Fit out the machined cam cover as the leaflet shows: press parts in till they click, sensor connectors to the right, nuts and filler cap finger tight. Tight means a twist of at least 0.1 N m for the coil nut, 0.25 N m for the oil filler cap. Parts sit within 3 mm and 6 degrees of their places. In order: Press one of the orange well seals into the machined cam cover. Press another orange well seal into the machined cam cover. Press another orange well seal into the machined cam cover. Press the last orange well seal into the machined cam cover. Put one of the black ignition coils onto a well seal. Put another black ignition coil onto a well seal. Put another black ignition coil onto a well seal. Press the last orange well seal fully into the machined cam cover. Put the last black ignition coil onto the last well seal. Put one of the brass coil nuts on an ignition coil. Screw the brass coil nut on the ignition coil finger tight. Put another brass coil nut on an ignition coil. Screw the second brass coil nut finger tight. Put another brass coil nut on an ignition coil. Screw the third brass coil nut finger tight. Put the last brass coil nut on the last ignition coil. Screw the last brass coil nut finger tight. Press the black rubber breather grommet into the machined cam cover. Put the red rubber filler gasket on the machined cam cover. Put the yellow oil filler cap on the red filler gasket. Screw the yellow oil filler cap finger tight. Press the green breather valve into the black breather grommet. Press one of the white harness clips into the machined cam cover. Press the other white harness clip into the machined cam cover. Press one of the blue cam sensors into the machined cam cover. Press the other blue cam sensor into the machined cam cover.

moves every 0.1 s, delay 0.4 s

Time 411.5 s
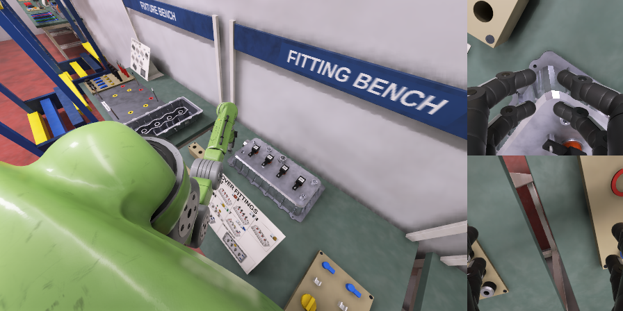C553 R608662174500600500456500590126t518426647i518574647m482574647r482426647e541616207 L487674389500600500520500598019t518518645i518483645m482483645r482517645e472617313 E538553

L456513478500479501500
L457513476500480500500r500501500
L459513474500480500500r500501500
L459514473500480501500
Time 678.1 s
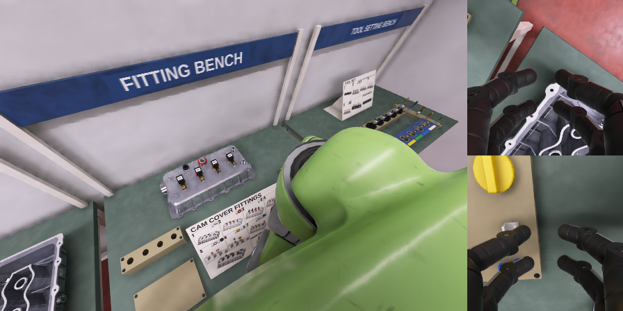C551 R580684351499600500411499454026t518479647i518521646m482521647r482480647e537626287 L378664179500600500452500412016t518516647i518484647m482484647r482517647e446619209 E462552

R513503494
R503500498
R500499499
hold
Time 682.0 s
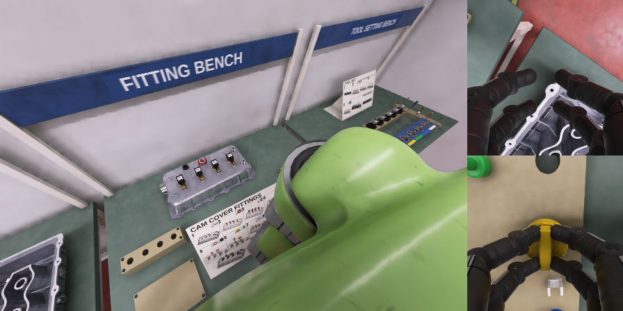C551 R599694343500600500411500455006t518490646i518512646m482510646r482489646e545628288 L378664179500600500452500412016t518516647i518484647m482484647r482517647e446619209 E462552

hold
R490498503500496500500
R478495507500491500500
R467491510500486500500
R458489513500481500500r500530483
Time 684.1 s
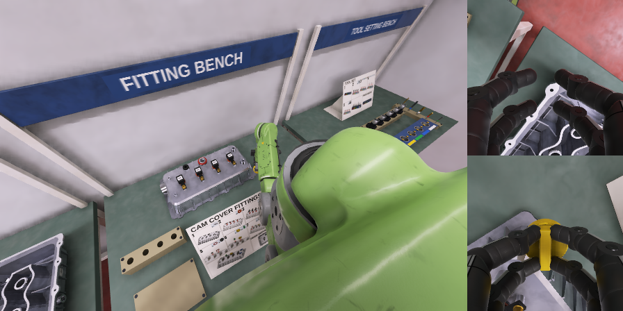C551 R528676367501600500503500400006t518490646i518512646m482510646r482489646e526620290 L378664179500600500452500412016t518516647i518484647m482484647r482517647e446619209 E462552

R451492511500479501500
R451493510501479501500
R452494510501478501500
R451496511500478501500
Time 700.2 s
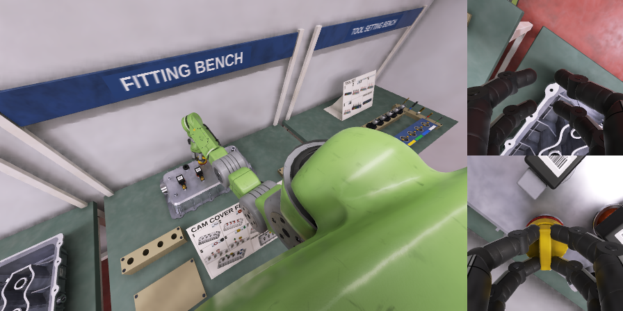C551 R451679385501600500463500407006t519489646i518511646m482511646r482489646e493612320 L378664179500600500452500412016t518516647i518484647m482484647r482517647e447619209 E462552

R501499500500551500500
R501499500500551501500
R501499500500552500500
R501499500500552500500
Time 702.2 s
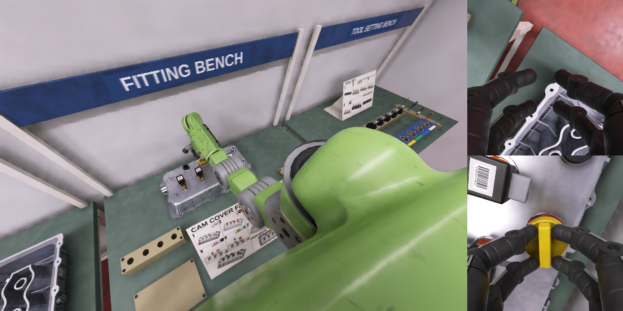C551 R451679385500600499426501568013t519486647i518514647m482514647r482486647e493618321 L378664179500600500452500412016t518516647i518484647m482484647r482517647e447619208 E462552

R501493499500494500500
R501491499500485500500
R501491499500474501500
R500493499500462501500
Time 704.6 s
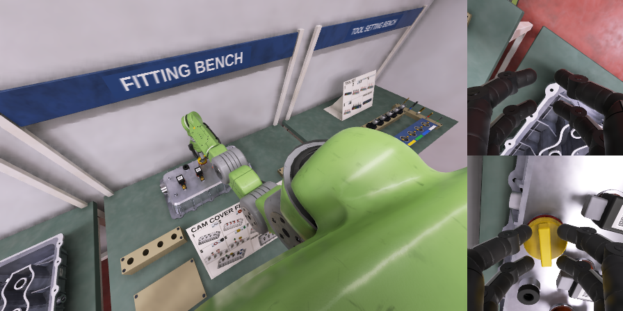C551 R451678385500600500572500431024t519480647i518520647m482520647r482480647e493608320 L378664179500600500452500412016t518516647i518484647m482484647r482517647e447619208 E462552

Rt500505498i500494498m500494497r500507497
Rt500513493i500482491m500481490r500519490
Rt500519490i500475486m500473485r500526485
R501499499500511501500t500516492i500478489m500477488r500523488
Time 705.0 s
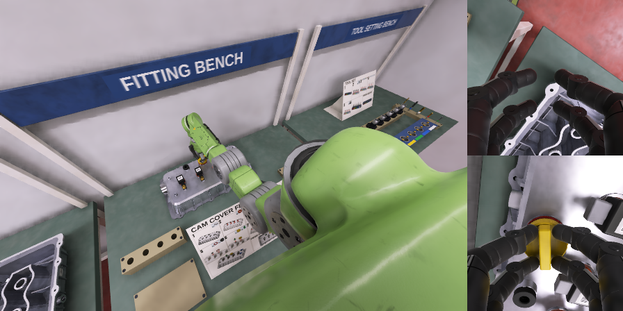C551 R451679385500600500574500432011t519487647i518514647m482513647r482486647e493608320 L378664179500600500452500412016t518516647i518484647m482484647r482517647e447619208 E462552

R501498499500531500500t500517491i500476488m500474487r500525487
R501498499500545500500t500518491i500475487m500473486r500526486
R501498499500548500500t500519490i500475486m500473485
R501498499500549500500
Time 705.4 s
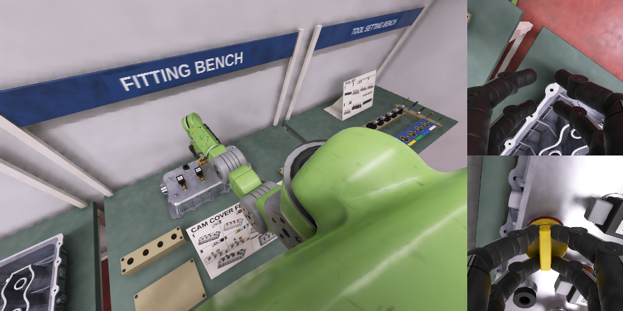C551 R451680385500600500574500432007t519489646i518512646m482511646r482489646e493608320 L378664179500600500452500412016t518516647i518484647m482484647r482517647e447619208 E462552

R501498499501549500500
R501498499501549500500
R500498500500549500500
R500498500500549500500i500474486m500472484r500527485
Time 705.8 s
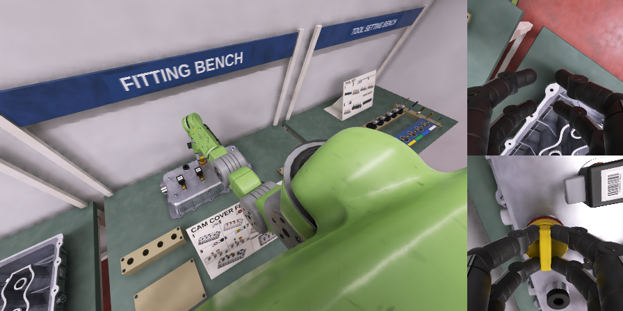C551 R451680385500600500524500403006t519489646i518511646m482511646r482489646e493611320 L378664179500600500452500412016t518516647i518484647m482484647r482517647e447619208 E462552

R501498500500549500500
R501498500500549500500
R501498500500548500500
R501498500500549500500
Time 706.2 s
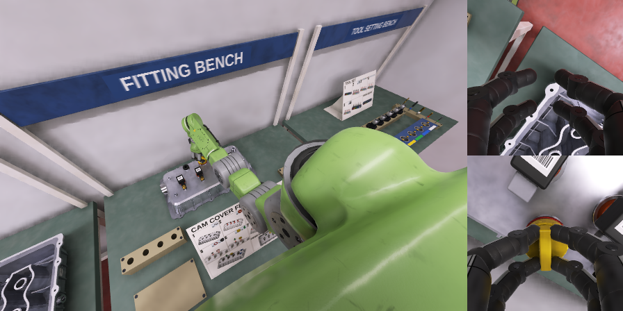C551 R451680385501600500451500413006t519489646i518511646m482511646r482489646e493614320 L378664179500600500452500412016t518516647i518484647m482484647r482517647e447619208 E462552

R501498500501549500500
R501498500501549500500
R501498501500549501500
R501498501500549501500
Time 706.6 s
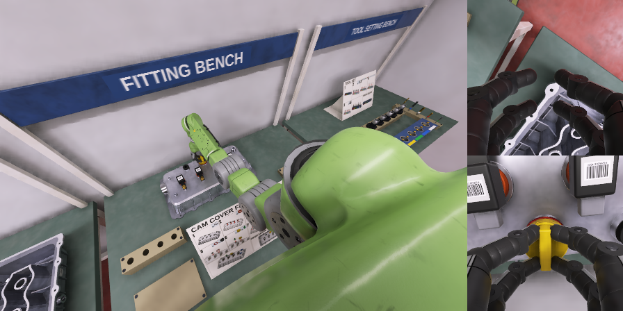C551 R451680385501600500405501469006t519489646i518511646m482511646r482489646e493616320 L378664179500600500452500412016t518516647i518484647m482484647r482517647e447619208 E462552

R502498500500549500500
R502498500500538500500
R502498501500518500500
Rt500523488m500468483
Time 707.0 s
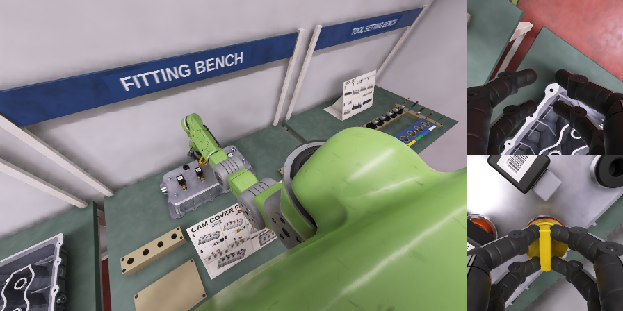C551 R451680385500600499409500542006t519489646i518511646m482511646r482489646e493618320 L378664179500600500452500412016t518516647i518484647m482484647r482517647e447619209 E462552

R502498500t501525487i500476486m500466481r500526485
Ri500475485m500465480r500526484
R502498500501499500500t501513494i500487493m500481492r500514493
R502498500501496500500t500499500i500499500m500499500r500500501
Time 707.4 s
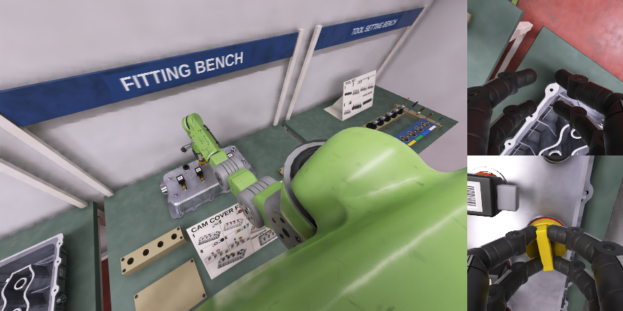C551 R451680385500600499442501582006t518486647i518508645m482514646r482492645e493619320 L378664179500600500452500412016t518516647i518484647m482484647r482517647e447619208 E462552

R502498500500496500500i500501500m500501500r500499500
R502499500500498500500t500498500i500501500m500502500r500499499
Rt500498500i500501500m500502500r500499499
Rt500498500i500502500m500503500r500499499
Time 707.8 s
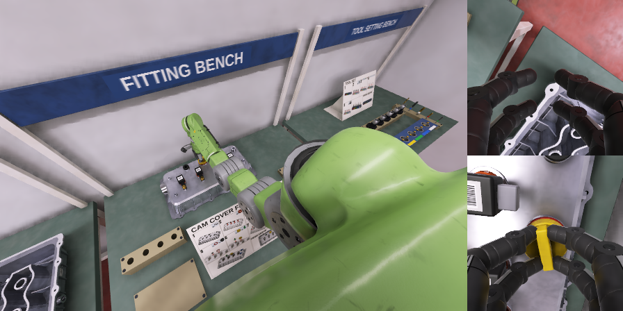C551 R451680385500600500440500580007t518486647i518509645m482514646r482491646e493619320 L378664179500600500452500412016t518516647i518484647m482484647r482517647e447619208 E462552

Rt500495500i500508500m500505500r500492500
Rt500497499i500508500
Rm500502500
Ri500503501
hold
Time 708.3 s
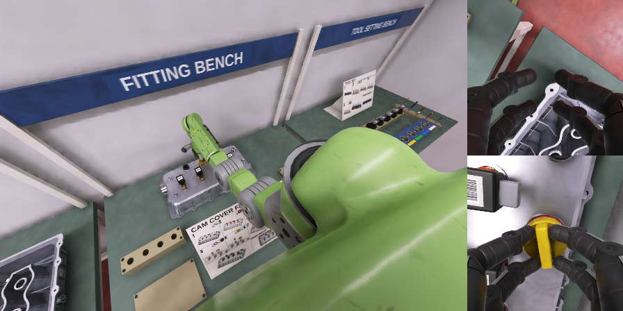C551 R451680385500600500438500578013t518483647i518512646m482516647r482488646e493619320 L378664179500600500452500412016t518516647i518484647m482484647r482517647e447619208 E462552

R501499498
hold
hold
Rt501500501
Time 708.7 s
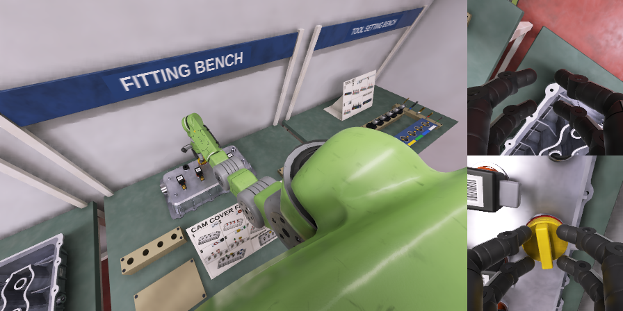C551 R451680385500600500438500578024t518480646i518519646m482520647r482480646e493619320 L378664179500600500452500412016t518516647i518484647m482484647r482517647e447619208 E462552

hold
R501497499t500497501i500504500m500503500r500496501
R503490499500499500500t500495500i500505500m500505500r500495501
R507483498500498500500e503494499
R521484496500496500500
R537491492500492500500
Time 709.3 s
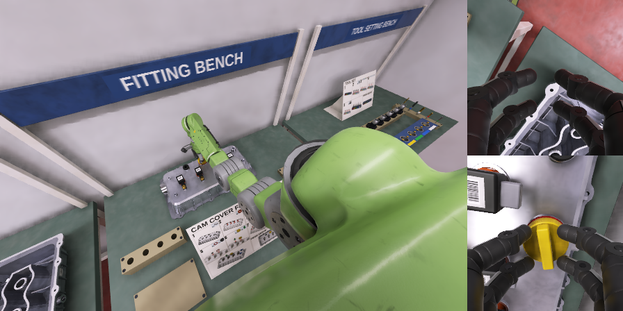C551 R451680385500600500438500578024t519480647i518520647m482520647r482480646e493619320 L378664179500600500452500412016t518516647i518484647m482484647r482517647e447619208 E462552

R548497490499490500500
R554499490499489500500
R555500490499488499500
R555501490500488499500
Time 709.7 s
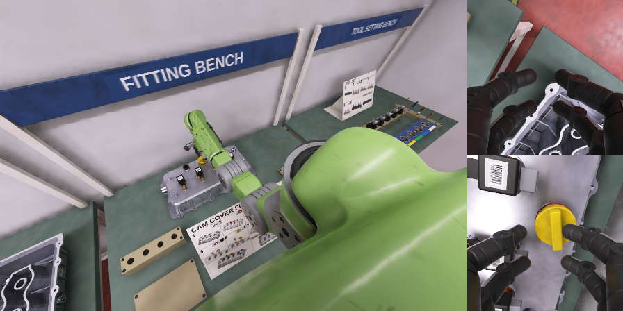C551 R458674383500600500434500575034t519475647i518525647m482525647r482476647e496619318 L378664179500600500452500412016t518516647i518484647m482484647r482517647e447619208 E462552

R555501489500488499500
R555502489499487499500
R555503489499487499500
R556504489499488499500
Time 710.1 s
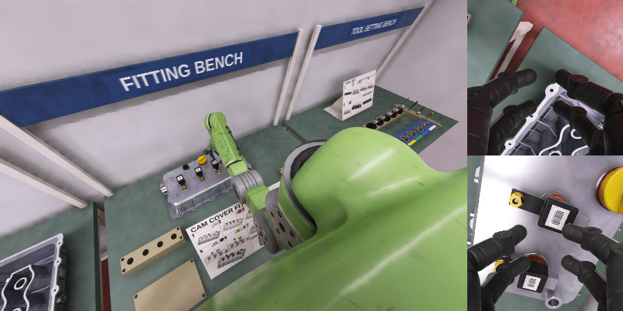C551 R480673379499600500422499563034t519475647i518525647m482525647r482476647e508625310 L378664179500600500452500412016t518516647i518484647m482484647r482517647e447619209 E462552

R556505489499488499500e518498484
R555505489500488499500
R555504489500488499500
R555504489500488499500
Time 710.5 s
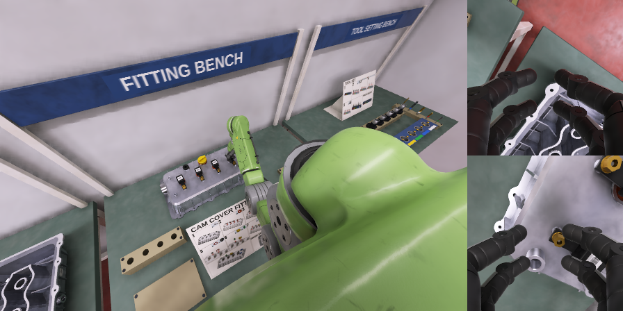C551 R504674374499600500412499547034t519475647i518525647m482525647r482476647e518628301 L378664179500600500452500412016t518516647i518484647m482484647r482517647e447619209 E462552

R555505488500488499500
R554505486500488499500
R554506485500488499500
R554506484500488499500
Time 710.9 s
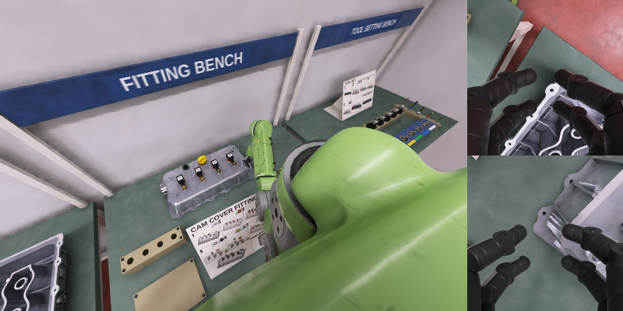C551 R527676369499600500405499530034t519475647i518525647m482525647r482476647e526628294 L378664179500600500452500412016t518516647i518484647m482484647r482517647e446619209 E462552

R553506483500488499500
R552507481499488499500
R552508480499488499500
R551507479500488499500
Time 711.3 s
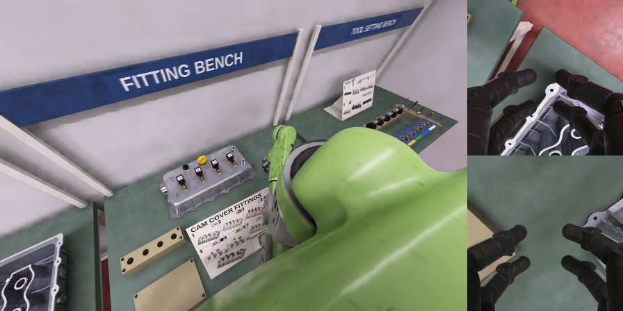C551 R551679363499600500401499512034t519475647i518525647m482525647r482476647e531628289 L378664179500600500452500412016t518516647i518484647m482484647r482517647e446619209 E462552

R551508478500488499500e512496497
R550508477500488499500e514495499
R550508476500488499500
R550509475500488499500
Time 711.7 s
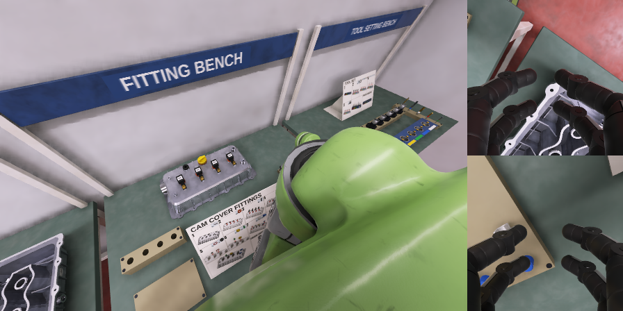C551 R573682354499600500400499493034t519475647i518525647m482525647r482476647e536627288 L378664179500600500452500412016t518516647i518484647m482484647r482517647e446619209 E462552

R550509475500488499500
R549508475500488498500
R548508475500488498500
R545509476500489499500
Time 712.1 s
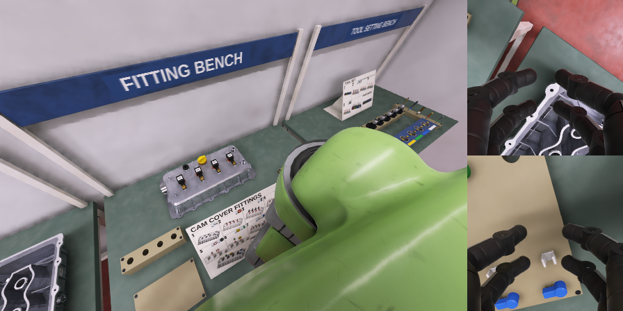C551 R595686344499600500403499475034t519475647i518525647m482525647r482476647e542625288 L378664179500600500452500412016t518516647i518484647m482484647r482517647e446619209 E462552

R536507481500491499500
R526505487500494499500
R513502493500497499500
R504500498
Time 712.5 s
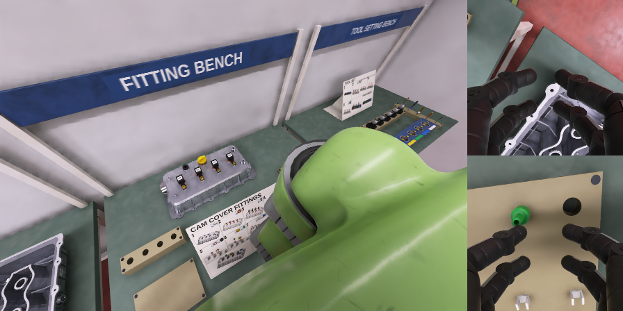C551 R616690333499600500409500458034t519475647i518525647m482525647r482476647e552624288 L378664179500600500452500412016t518516647i518484647m482484647r482517647e446619209 E462552

hold
hold
hold
hold
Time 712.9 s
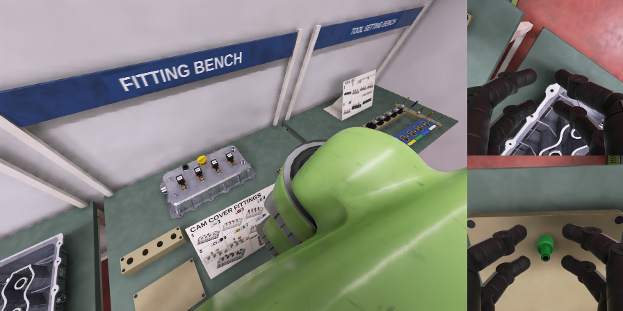C551 R625692328500600500413500451034t519475647i518525647m482525647r482476647e559623289 L378664179500600500452500412016t518516647i518484647m482484647r482517647e446619209 E462552

R499499500
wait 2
R499506500
R498513500
R499516500
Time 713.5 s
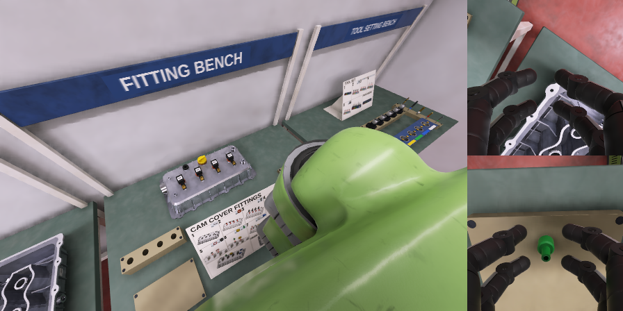C551 R625692328500600500413500451034t519475647i518525647m482525647r482476647e559623289 L378664179500600500452500412016t518516647i518484647m482484647r482517647e446619209 E462552

R500517500
R499514499
R499509499
R499504500
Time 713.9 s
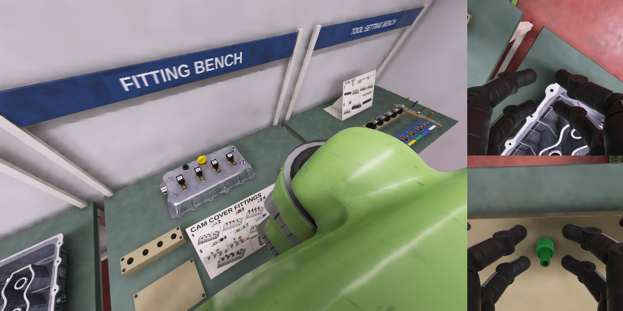C551 R625695328500600500413500451034t519475647i518525647m482525647r482476647e559624289 L378664179500600500452500412016t518516647i518484647m482484647r482517647e446619209 E462552

hold
hold
R500499499t500503500i500497500m500497500r500504500
Rt500506500i500494500m500494500r500506500
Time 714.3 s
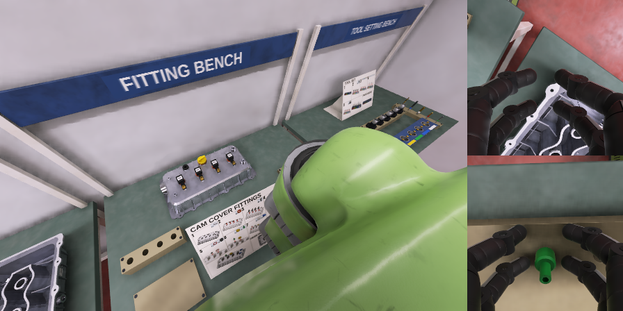C551 R625701328500600500413500451034t519475647i518525647m482525647r482476647e560626289 L378664179500600500452500412016t518516647i518484647m482484647r482517647e446619209 E462552

Rr500506500
Rt500506500i500494500m500494500r500506500
Rt500506500i500494500m500494500r500505500
Rt500504499i500495498m500494498r500506498
Rt500509496i500486494m500485494r500516493
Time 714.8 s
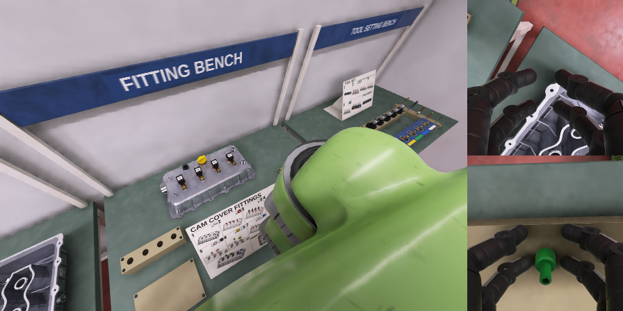C551 R625701328500600500413500451029t519478647i518522647m482522647r482478647e560626289 L378664179500600500452500412016t518516647i518484647m482484647r482517647e446619209 E462552

Rt500501500i500499500m500496499r500504499
Rm500496500
R499494500t500496502m500495500
R499488500m500494499r500505499
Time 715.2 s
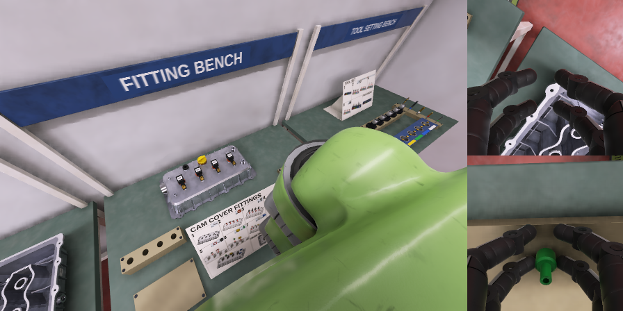C551 R625701328500600500413500451015t519485647i518515647m482518647r482482648e560626289 L378664179500600500452500412016t518516647i518484647m482484647r482517647e446619209 E462552

R500482499m500493498
R500479499r500507498
R499480499m500493498
R499484500m500492497r500508497
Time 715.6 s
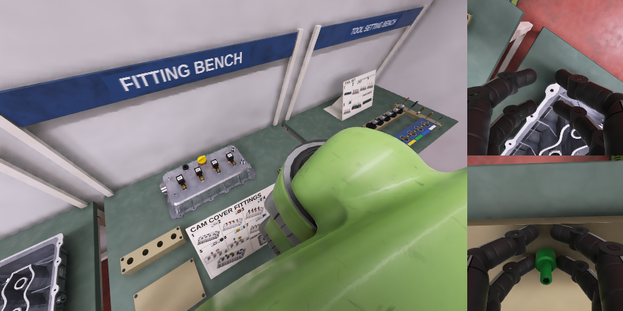C551 R625700328500600500413500451011t519486646i518513646m482518648r482482648e560626289 L378664179500600500452500412016t518516647i518484647m482484647r482517647e446619209 E462552

R500491500r500509497
Rm500491497
R499499499r500510497
Rm500490497
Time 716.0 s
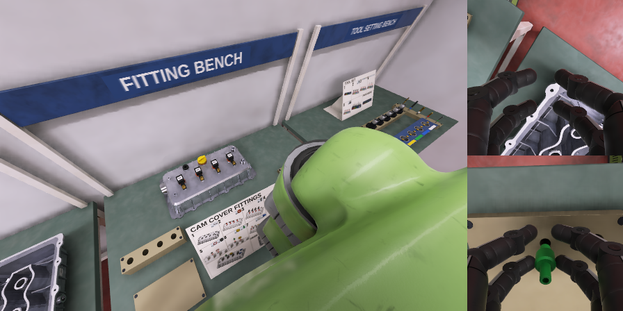C551 R625692328501600500413501451013t519485647i518514646m482517648r482482648e559624289 L378664179500600500452500412016t518516647i518484647m482484647r482517647e446619209 E462552

Rr500511496
R498499500m500489496
R489497505r500512496
R478495510m500488496
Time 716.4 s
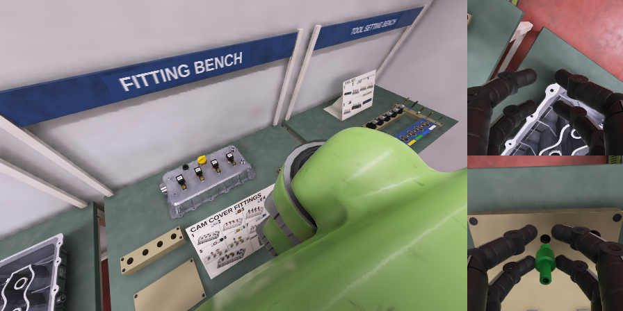C551 R625690328500600500413500451013t519485647i518514646m482517647r482483647e559623289 L378664179500600500452500412016t518516647i518484647m482484647r482517647e446619209 E462552

R466493515r500512496
R456491519m500487495r500513495e475500497
R451490522e474499496
R451490522r500514495e477500497
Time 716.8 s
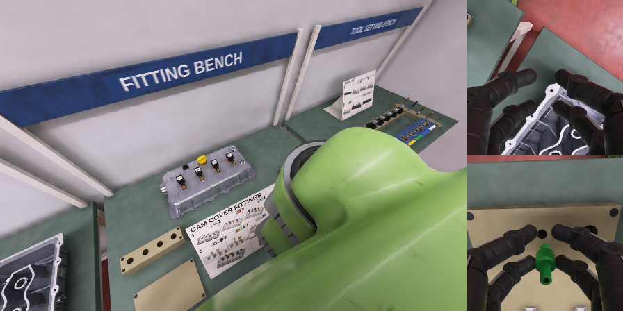C551 R622689330500600500413500451013t519485647i518514646m482517647r482483647e557623289 L378664179500600500452500412016t518516647i518484647m482484647r482517647e446619209 E462552

R451491522m500486495
R451492522r500515495
R451492522m500485494
R451491521r500516494
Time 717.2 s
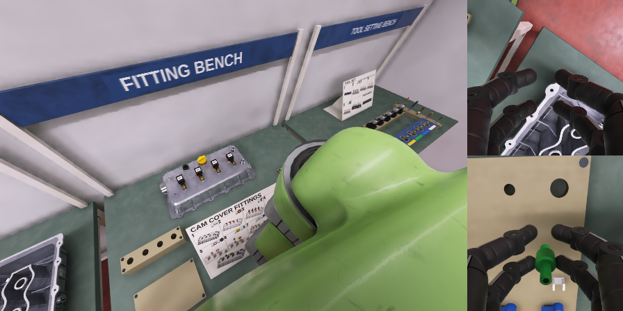C551 R603685339501600500413501451013t519485647i518514646m482517647r482483647e547624287 L378664179500600499452500412016t518516647i518484647m482484647r482517647e446619209 E462552

R450492519
R449492518m500484494r500517494
R449492516
R448492515m500483493
